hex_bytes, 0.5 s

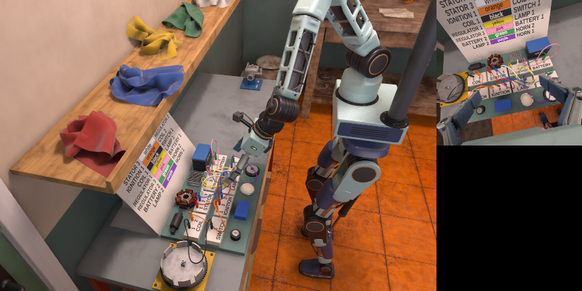R 17 741 748, -49 86 13, 24 -1 97, 138. Base. Camera 1721, -2 66 75, 100 3 0

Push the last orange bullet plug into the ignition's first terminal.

done
